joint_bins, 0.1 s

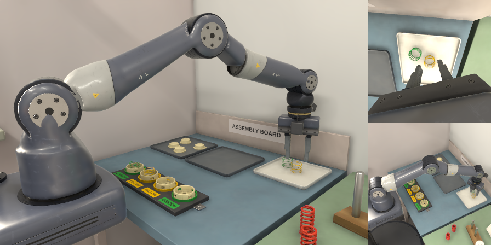R joints 17 74 33 1 73 -38, 689 -191 56, 1 1 -100, 36 -93 0, 42. Torso joints 522. Base. Camera -101 -600 365, 63 74 -23, 76 -65 -4

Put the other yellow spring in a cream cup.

128 129 129 128 126 128 97 128 128 128 128
